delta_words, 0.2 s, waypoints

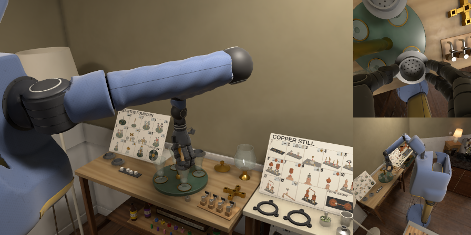R -11 724 1300, 2 100 -1, 56 -1 -83, 55, tips 0 -38 176, 15 39 178, -15 40 178. Base. Camera 891, -2 35 94, 100 6 0

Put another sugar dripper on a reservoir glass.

R up 2 close 15t500503500i500498500m500498500 B500500500
